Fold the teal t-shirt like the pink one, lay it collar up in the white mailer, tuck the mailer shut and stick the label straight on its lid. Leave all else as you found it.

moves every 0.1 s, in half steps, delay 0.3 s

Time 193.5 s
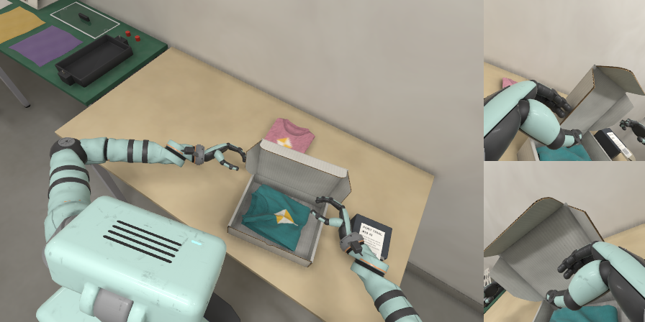C557 R564688334413513547547500588030t513518604i518561605m503561605e596657225 L508688370581514442442500419030t512482604i518439605m503439605e390666361

L499498497499504502500
hold
R499496497
hold
R504496496 L498496499503500499500
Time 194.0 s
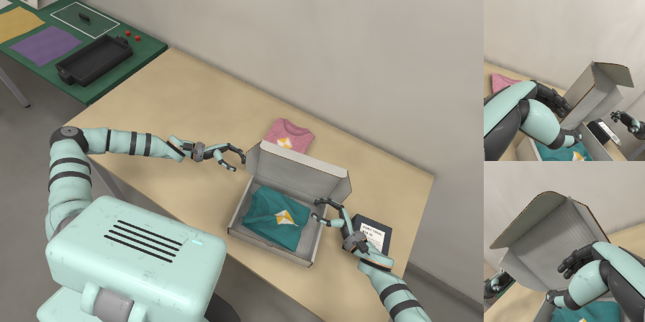C557 R564689333408513537537500593030t513518604i518561605m503561605e596654229 L507689370574514434434500425030t512482604i518439605m503439605e392659363

R513494491501498498500 L496494500t500501500m500499500
R524492487 L495494502t500502500i500499499
R530490484501498498500 L494492504502502501500t500501500i500499500
R535490484501496498500 L493490505t500503500i500497500m500498500
R538490483502496496500t500499500m500501500 L494490508t501501500i500499500m500499500
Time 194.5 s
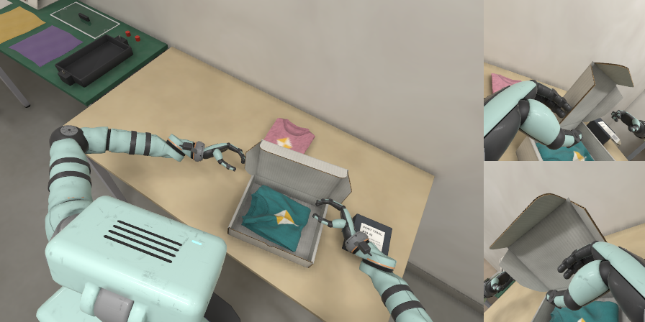C557 R565688332408514536536500593030t513518604i518561605m503561605e596654228 L506688370574514434433501425030t512482604i518439605m503439605e392658363

R543486486 L497488510t501504500i500496500m500496500
R546484487501498498500i500501500 L502486510503502499500t500501500i500499500m500499500
R548484493501496498500t500497500i500503500m500502500 L504486511t500504500i500496500m500496500
R547482499501496498500t500499500i500501500m500501500 L505486513502500501500t500501500i500499500m501500500
R547482505502498496500t500496500i500504500m500504500 L506482514502500501500t500505500i500496500m500496500
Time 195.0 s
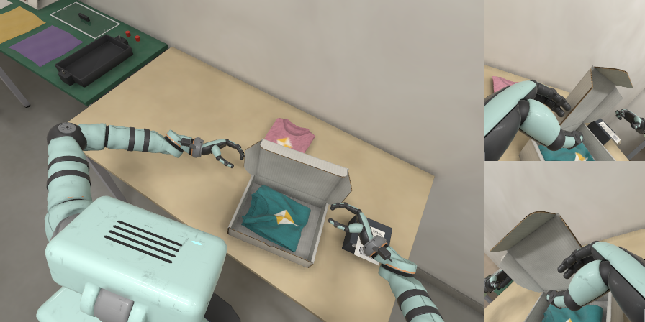C557 R576686328407515534534498594031t513518604i518561605m503561605e596650227 L505686372573515434433501426035t513485604i518437605m503437605e392655364

R544482511502498496500t500499500i500501500m500501500 L509482513
R539482520503498499500t500495500i500504500m500505500 L512482512502502501500t500503500i500497500
R534482526503498499500t500499500i500501500m500501500 L513482513
R527482531t500495500i500505500m500505500 L514484512503500499500
R520484537 L513484509503500499500
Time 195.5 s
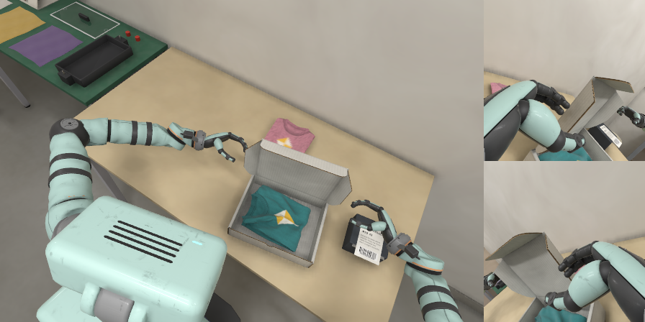C557 R590682329406517531531496595037t513515604i518564605m503564605e596650231 L507683376572516433432502427044t513489604i518432605m503432605e395652365

R512486539i500503500 L514484507
R505486538 L513486506502500501500
R497488537 L512488504
R490490533 L513488502503502499500
R484492528 L512490499
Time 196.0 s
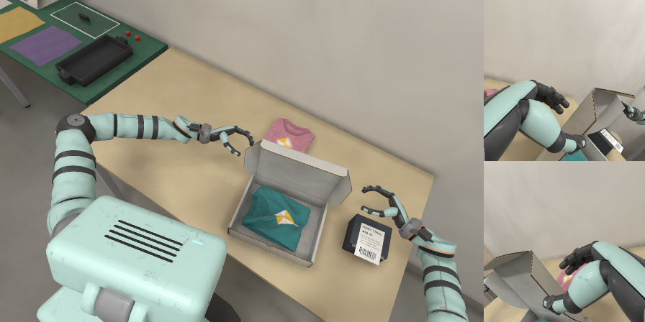C557 R597678338406517530529495595046t512510604i518569605m503569605e594652244 L512679380572518433431503428046t513490604i518431605m503431605e400650366

R480494522500500500500 L510492498
R479496516 L508492497
R479496510 L506494496502500501500
R485494504 L504496496
R494494499
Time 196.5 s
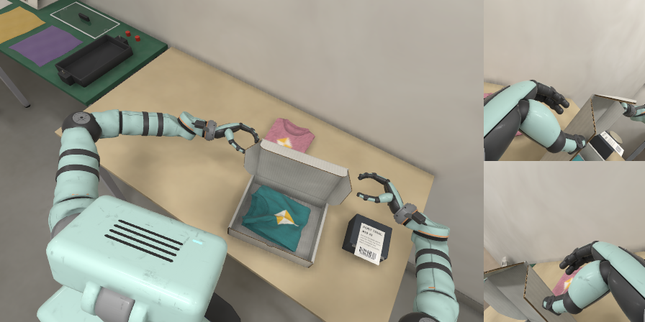C557 R595677348406517530529495596047t512510604i518569605m503569605e592653252 L515677381571519432430504429046t513490604i518431605m503431605e403649367

hold
hold
R498498499 L500496500
R496498500497500501500 L504496502497500501500
L505496503
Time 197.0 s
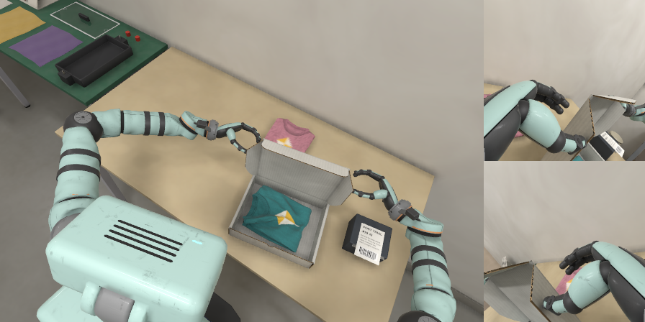C557 R592677349406517530529495595047t512510604i518569605m503569605e592653252 L516677381571520432430505429046t513490604i518431605m503431605e404649368

R496496498497500501500 L504496502497500501500
R495496497 L502496496
R493496496 L501496494
R493496496 L502498492
R491496496 L504498491
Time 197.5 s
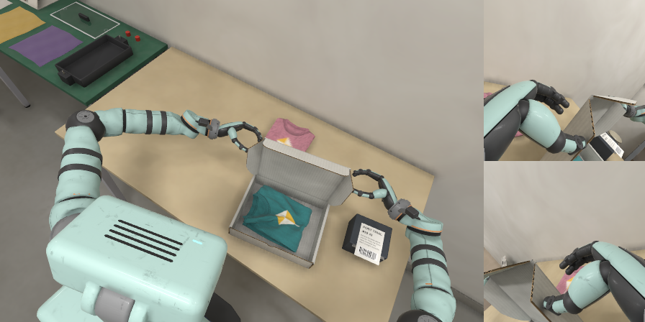C557 R592677350406517529529497596047t512510604i518569605m503569605e592652253 L517677382570519431430503429047t512491604i518431605m503431605e406648368

R490498497 L504496491
R489498499t501499500 L504496491t501499501
R487496498 L504498491
R487496498 L505498489
R489496499t501500501 L505496489
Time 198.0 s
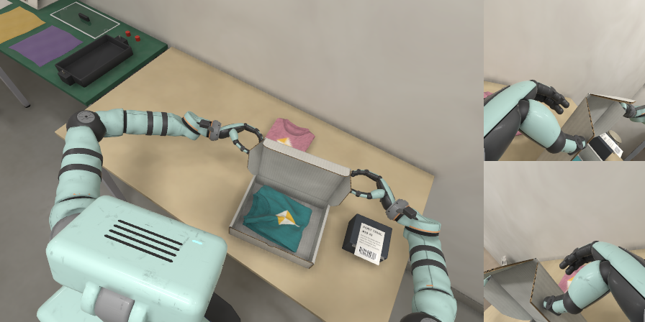C557 R590677350406517529529498596047t512510604i518569605m503569605e592652252 L518677380570519432430502429047t512491604i518431605m503431605e406648368

R489496499 L506496492
R489496499 L506498492
R488496501 L506498492t501498499
R486496502 L505496494500502500500
R484496501 L506496496
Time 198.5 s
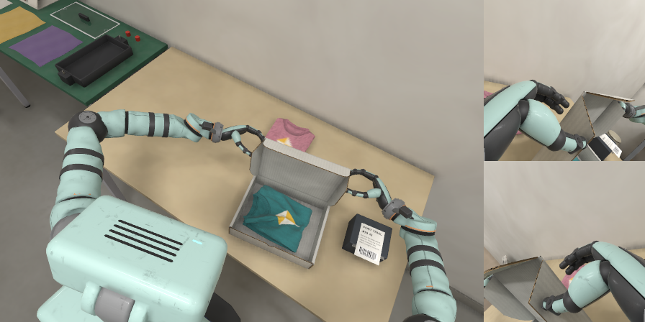C557 R588677350406517529529498596048t512509605i518569605m503569605e593651251 L520677378570519431430502429047t513491605i518431605m503431605e407649368

R483496503500498500500t501500499 L504496500500504500500
R480498504500496500500 L503498504500504500500
R478498505500496500500t501501499 L502498505500504500500t500498500
R478496505501496498500 L501496507500506500500
R478496505501494498500 L499496506500508500500
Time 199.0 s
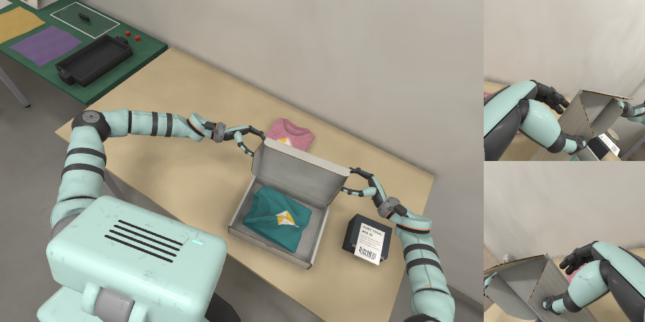C557 R584677351406517528528498596047t513509605i518569605m503569605e593651251 L522677378568519430428502431047t513491604i518431605m503431605e409649369

R477496506500494500500 L498498508500508500500t500497500
R478496505500494500500 L497498510502506501500
R478496505500494500500t501500501 L496496512502506501500
R479496503500494500500 L495496511500508500500
R479496503500494500500 L495496511501508498500
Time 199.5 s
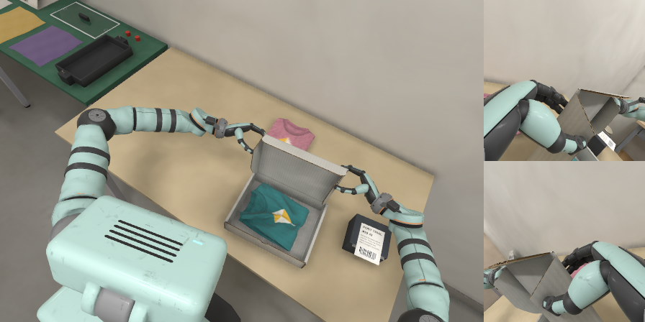C557 R579677353404517523523497597047t513510604i518569605m503569605e592651253 L522677380563519425423502436047t513491604i518431605m503431605e412647369

R480498504500494500500 L495498511501508498500
R483498503498496499500 L493498510500508500500t500496500
R484496501498496499500t500502500 L493496510500506500500
R484496501501496498500 L496496507500506500500i499501500
R486498502501496498500t500502500 L497498505500506500500
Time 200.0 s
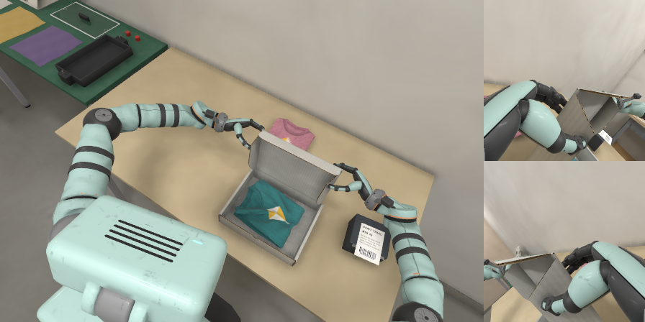C557 R574677354403518517517498599048t513508605i518569605m503569605e591651256 L520677384557519420419503442047t513491604i518431605m503431605e416647370

R488498501500496500500t501503500 L496498504
R491496500 L496498503500502500500
R494496499
Rt500502500 Lt501496500
R496496498 L499496497t501496501i501501501
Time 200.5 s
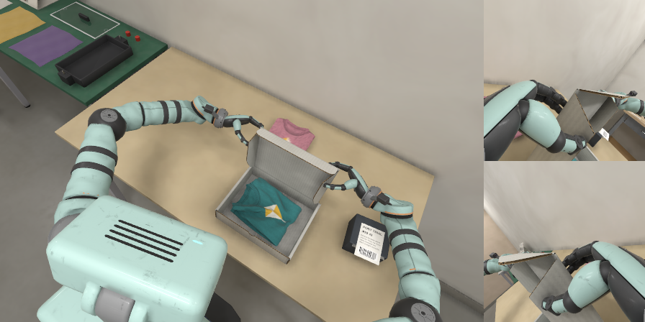C557 R571677354403518513513498599048t513509605i518569605m503569605e590651258 L519677387553519418416502446047t512491604i517430605m503431605e419647370

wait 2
Rt500501500i500497500m500497500 Lt500499500i500500499m500503500
R500498496t500504500m500499500 L502498496t500494499i500503499m500502500
R501498494t501508500i500496500m500498500 L504498496
R501498494i500496500m500498500 L505498494500502500500
R502498492500502500500t500508499 L504498493t500492499i500504500m500503500
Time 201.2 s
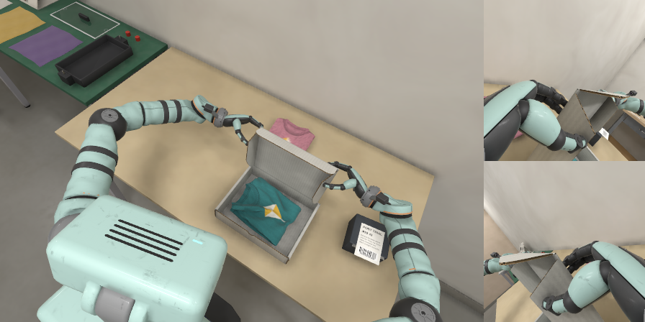C557 R571677354403518513513498599046t512509605i518568605m503568605e590651258 L519677387553519417416502446047t513491605i518431605m503432605e419648370

R500498487503502499500t500507499i500496499m500497499 L503498490501500498500t501493499i500505500
R497498483506502496500t500499500i500501500m500499500 L498498486504500496500m500503500
R494500481507502495500 L494498481509500496500t501494500i500504500m500503500
R490500479510500494500 L491500478512500495500t501494500i500504500m500503500
R487500478513500493500 L489500477513500491500
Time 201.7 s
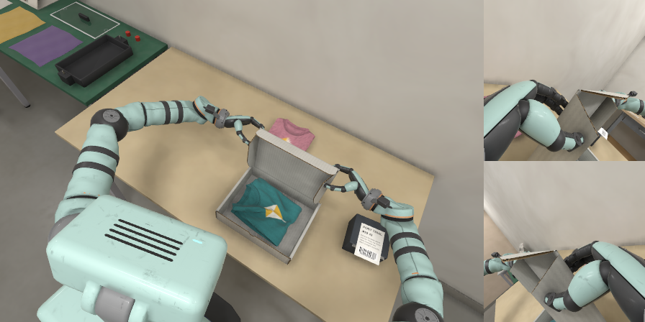C557 R571677352403519514514496599038t513515604i518565605m503565605e591651256 L520677386552519417415503447038t512486604i518435605m503435605e420648370

R485502477513500491500t499500500 L487502476513500491500t501493499i499504499m500503499
R483504476513500491500 L486504475513500491500t500494499
R483504476515500492500t499501500 L484506474514502489500t500496500i500502500m500502500
R483504476516500490500 L485506477514502489500t500498500
R484504479513500491500 L487506478513500491500t500499500i500501500
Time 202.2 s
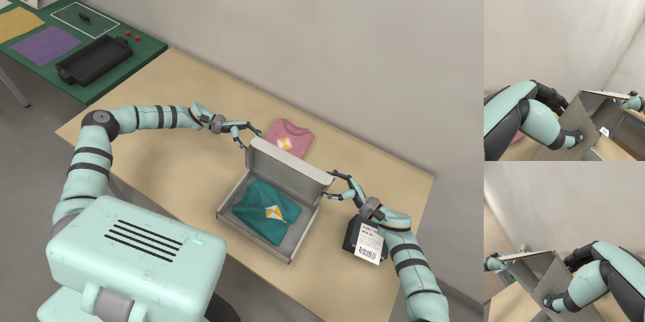C557 R569678347404524517514485598041t513512605i518566605m503566605e593652249 L517678380554525420416516448033t513483604i518437605m503438605e414649370

R486504479513500493500t499502500 L487506478513500493500i500501500m500501500
R487504482513498493500 L487504480511500492500t499500500
R489506486510500494500t500503500 L490504484510500494500
R492502489506500496500 L495504488506500496500i499500500
R495502493504500497500 L496502491504500497500
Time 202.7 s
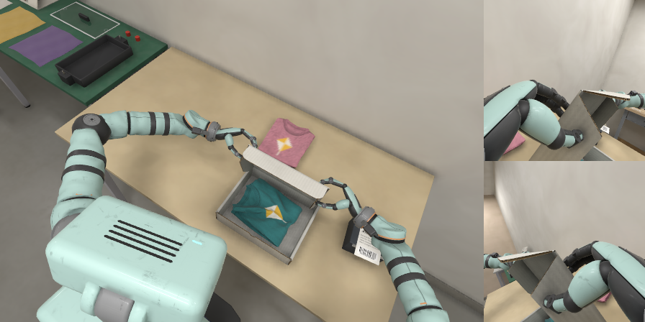C557 R565680341407530521512471595041t512512605i518566605m503566605e595654241 L513680375556530423417529452032t513483604i518437605m503439605e408652369

R496500496503500499500
hold
Rt499502499 Li501500500
Lt500501500m501500500
Rt499502499 L500498496501500498500
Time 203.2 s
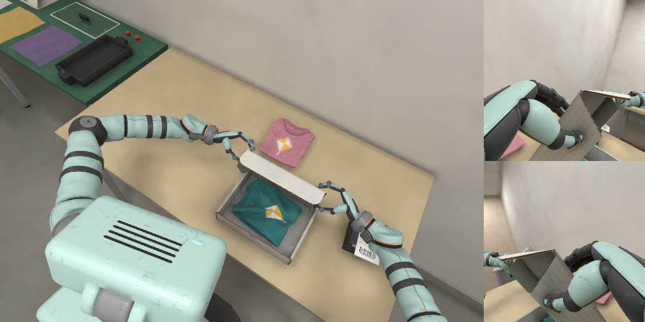C557 R564681339408531522511466593041t513513605i518566605m503566605e595656239 L512681373557532424418534453033t513483604i517437605m503439605e405653368

R494500495504500497500i500499500 L496502491504500497500
R490504488509500496500 L492504485509500496500
R488506483513500493500t499503500 L489506481513500493500m499500500
R487508480513500491500 L490508479511500492500
R486510479513500491500t499503501 L488510479512500490500
R486512479513500491500 L487512478516500490500t500499500
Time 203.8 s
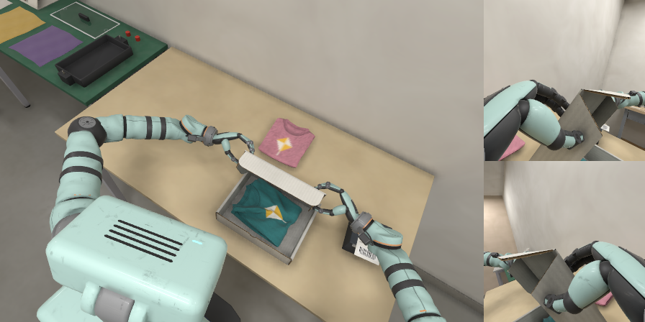C557 R563682338408532523510463592041t513513604i518566605m503566605e595656238 L511682372557534425419537455034t513484604i518437605m504438605e404654368

R484514479516500490500 L487514478516500490500t500502500i500498500m500496500
R485518477519500489500 L487518476517500488500t500499500i499500500m500501500
R485520477519500489500t500502500 L486520475517500488500t500502500i500499500m500497500
R484520479519500489500 L485520477517500488500t499502500i500499500
R484522479519500489500 L487520478518500487500
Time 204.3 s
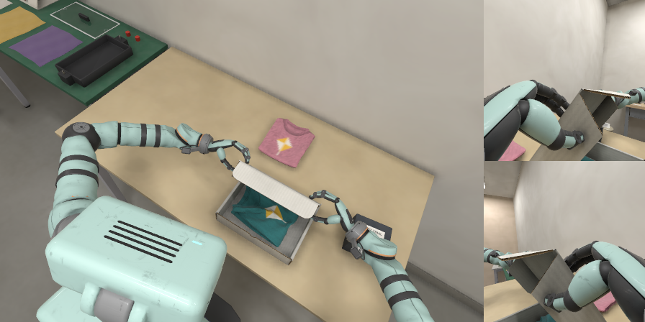C557 R560686333411537528506450587040t512513605i518566605m503566605e595660232 L508686367560538430423550460035t513485604i518436605m503438605e399659366

R485524477519500489500i500498499 L487522478520500487500t499502500
R484524479520500487500 L487524478519500489500
R485526481520500487500t499501499 L488524479517500488500
R487526482517500488500 L489524481518500487500t500501500
R487526482517498488500i500498500e496520496 L489526481520500487500
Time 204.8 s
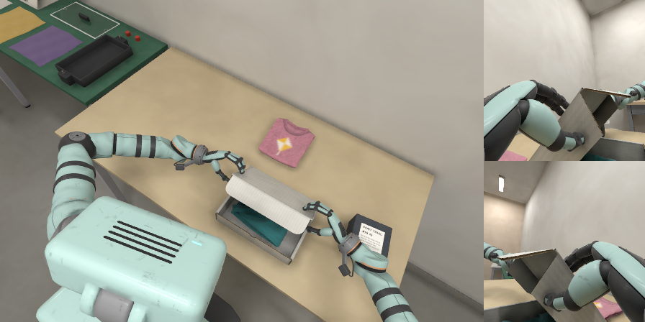C557 R556692327416541535500435576040t513514605i518566605m503566605e595667227 L504693361565543437430565470039t513487604i518435605m503435605e394666363

R488526483519498489500e495522497 L488526483519502489500
R489526486519500489500t500501500 L489526486516502490500
R490524488516500490500m501500500 L491524487514500489500t500499500
R490524488514500489500 L493522487516500490500
R492522489513500491500i500497501 L494520490515500492500
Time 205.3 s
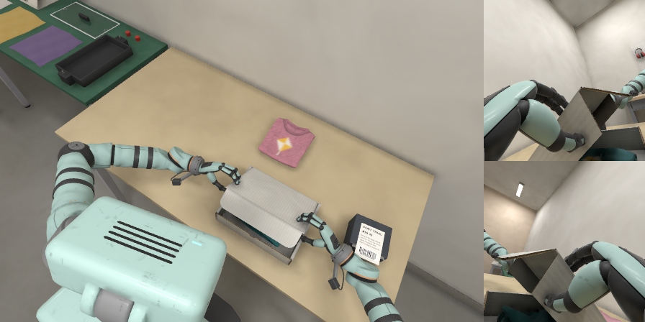C557 R553700322421544542492423564040t512513604i518566605m503566605e593673223 L501700356570545445438576483040t512488604i518435605m503435605e392673360

R495520493513500493500 L495520493513500493500
R495518493513500493500t500501501m500499500 L495518493511500492500
R494514495510500494500 L496514494510500494500
R496508498 L497506496
Ri499497499
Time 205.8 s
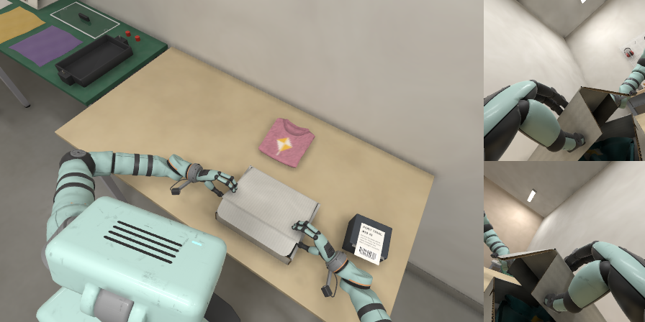C557 R551707320425544549485416552041t513513604i518566606m504566605e591680222 L500707354574546452445583494040t512487604i518434605m503435605e391680358

R496498498 L499498497t501499500
hold
R498498499
R501498498t500501499
R504498496 L497496501
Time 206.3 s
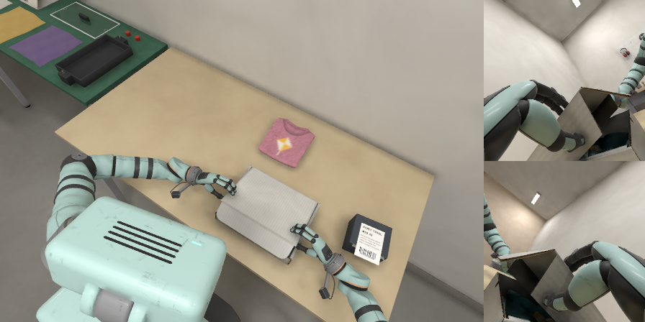C557 R551709319426544551482415549040t512513605i517565605m504566605e590681222 L499710353576546454447585498040t513487604i518434605m503435605e391682357

R511498492 L496496500
R514498489t500502500 L496498500
R514496489m499500500 L495498502
R512498490i501497499 L495498502
R512498490 L495496502
R511496492t500499500 L492496503
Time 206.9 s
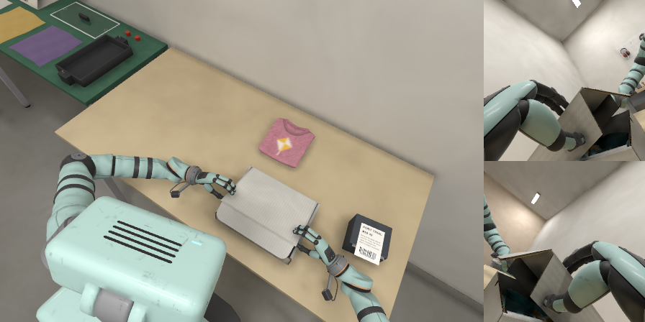C557 R553710318426544551482415549041t513512604i517566605m504566605e591681221 L499710354576546453447585498040t513487604i518434605m503435605e391681357

R511494492t500499500 L490496506502500501500
R512492495i500498500 L489494508507502504500
R511488496 L493490510512502508500
R511486496i500501501 L496488513515502510500
R509482500i500502501 L499486515521504512500
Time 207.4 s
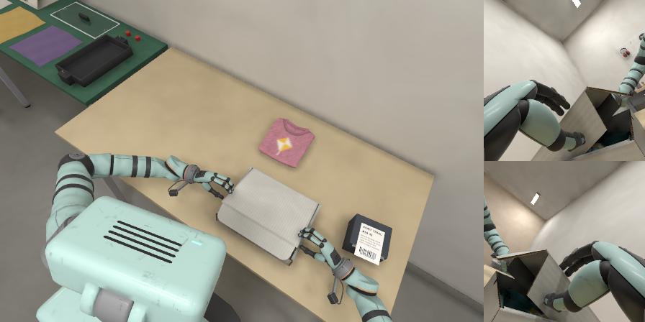C557 R557709316426544551482415549039t513513604i518564605m503566605e591679219 L497709355575547454447585498040t513487604i518435605m503435605e390680357

R505480503i500502501 L503484517522506515500
R503480504 L505484516518504513500
L503490508
R498494499501502498500 L499494502504500502500
L498496499
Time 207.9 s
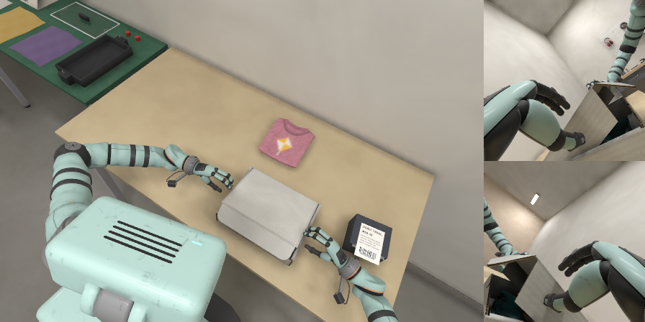C557 R560706316426544551482415549040t513513604i518565606m503566605e592677219 L496707359568561460438578514039t513487604i518435605m503435605e390671360

R499498497500500500500
hold
hold
R499488502498502499500 L503494504504500504500
R498480504496504498500 L509490509511500510500
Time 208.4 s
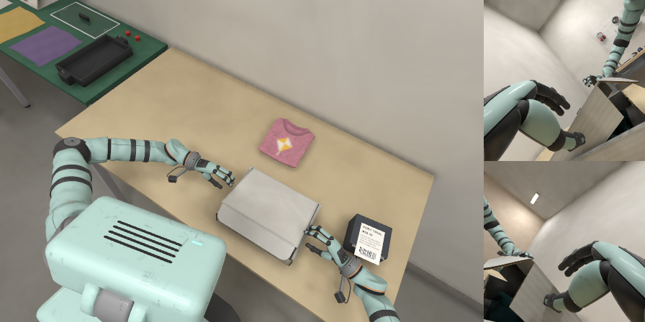C557 R560704316427545551482415549040t513513604i518565606m503566605e592676219 L497706361566565462436575517039t513487604i518435605m503435605e391668361

R497476505496506496500 L513486513516500512500
R492472507492510494500i500501500 L518486518517500515500
R485470508490514493500 L523486521517498515500
R479470510490514493500t500498500i500502500m500502500 L530486521517498515500
R472470511490514493500 L537488525519500516500
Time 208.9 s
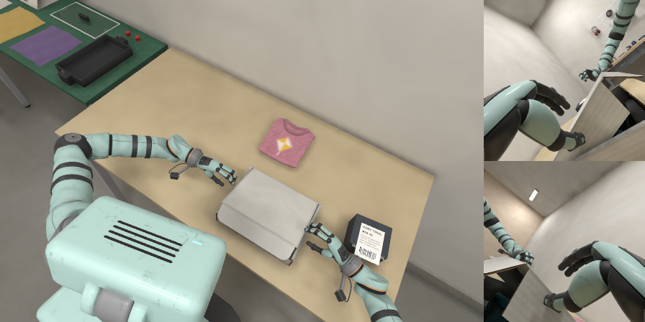C557 R560702318429547552482416551040t513513604i518565606m503566605e592674218 L499705363562571467432569523039t513487604i518435605m503435605e393664363

R463470511489516490500t500498500i500502500 L543490526521498517500
R454472513487516489500t500497500i500503500m500503500 L547492526521498517500
R449474513487516491500 L550494525521498517500
R442478514487518491500t500496500i500503500m500503500 L555500525522498518500
R436480513487518489500t500498500 L556506521522498518500
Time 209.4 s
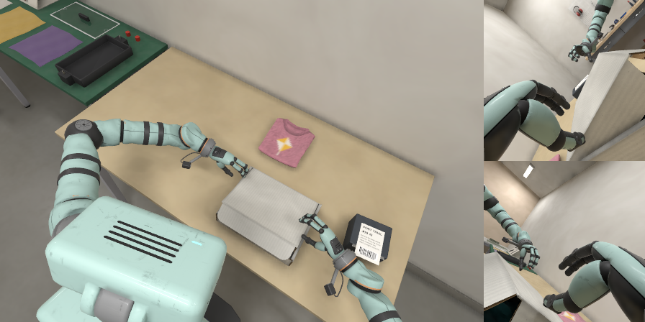C557 R554695321440558556484423562043t512512604i518567606m503567605e594667214 L508704371550584481422553533039t513487604i518435605m503435605e403655367

R432484511487518489500t500496500i500503500m500503500 L557510520521498517500
R430490510487518489500 L555514519521498517500
R432494511487518489500 L553520515521498517500
R432498511487518489500 L550524512521498517500
R436502508487516489500 L543526508521498517500
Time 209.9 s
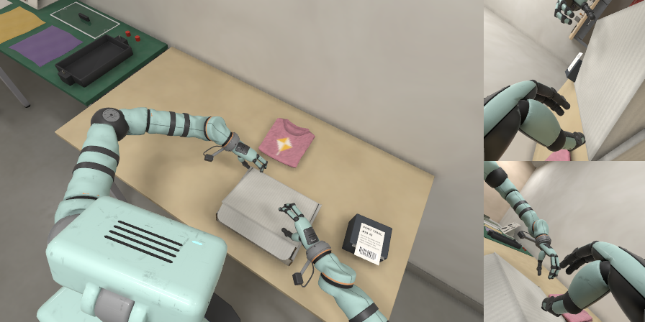C557 R538690325455570556489434574051t512508604i518571606m503571605e594668219 L523706378535593499415533540039t513487604i518435605m503435605e423646370

R441506506487516489500 L538528505520498514500
R445510506487518489500 L533528501518500513500
R450512506487516489500 L526528497516500512500
R459514506488516492500 L518528495513498511500
R468516506489516490500 L513524493508498506500
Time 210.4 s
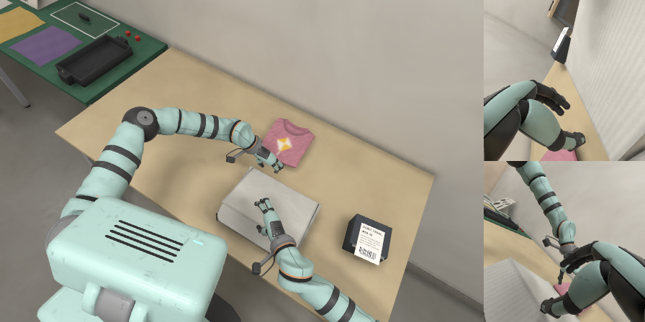C557 R520691328471580553496444583054t512506604i518572606m503573605e590680238 L536713382520596517411511543039t513487604i518435605m503435605e444642367

R475516505489514490500 L507520490
R482516505490512493500 L502516492502500501500
R487514505494508495500e482508522 L500512491
R491514504497504496500e489504513 L498508490
R498514504e495504502 L495504488
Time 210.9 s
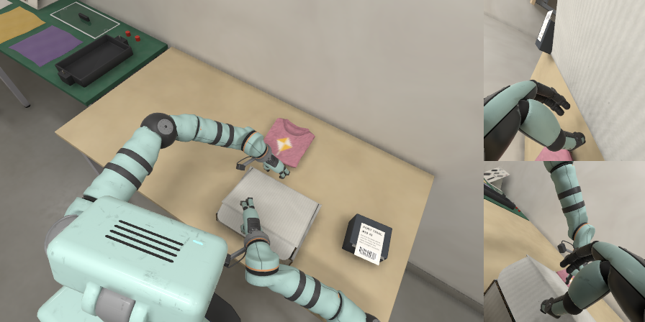C557 R511696330485587547505454588054t512506604i518572606m503573605e580689256 L541721382513596526410500544039t513487604i518435605m503435605e455643363

R501512503498502499500e499504497 L495500488
hold
hold
Lt499500500
hold
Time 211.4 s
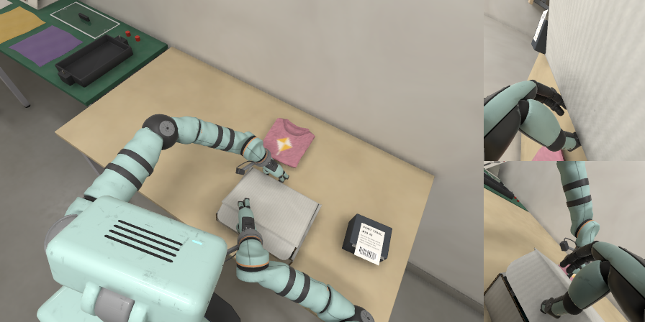C557 R509701332489589544508456590054t512506604i518572606m503573605e577692259 L541724380513596527410500544039t513487604i518435605m503435605e455643363

Lt500501500
hold
hold
L496496498
Lt501500500
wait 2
R498500499
R500500500
R500500500
R501502503
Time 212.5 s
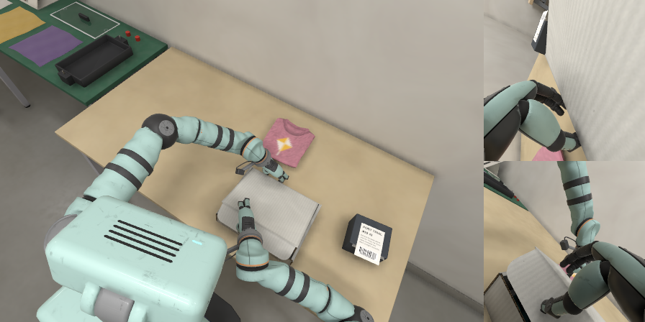C557 R509701332490589544508457590054t512506604i518572606m503573605e577692259 L541724380513596526410500544040t513487604i518435605m503435605e455643363

R501504503
R503502504
R503502504
R502502505
R502502505t500501500
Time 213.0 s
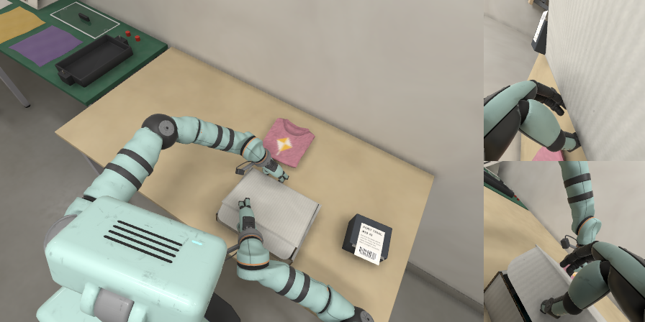C557 R510702333489589544508457590055t513505604i518572606m503573605e577692259 L541724380513596526410500544040t513487604i518435605m503435605e455643363

R502502505
R504502506
R504502506
R502504505t499503500
R502506505
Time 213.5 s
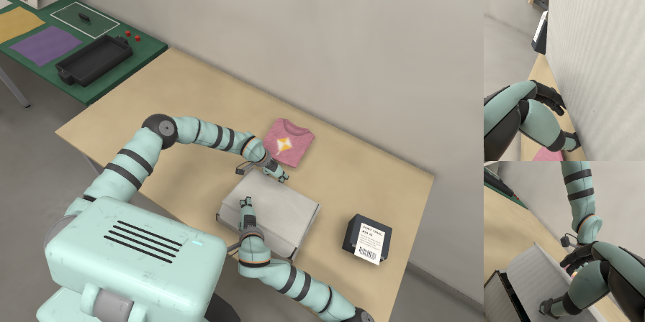C557 R511704334490589544508457590056t513504604i518572606m503573605e577692259 L541723380513596526410500544040t513487604i518435605m503435605e455643363

R502506505 Lt501500501
R502506505
R502504505t498503501
R503504504
R503504504t498504501
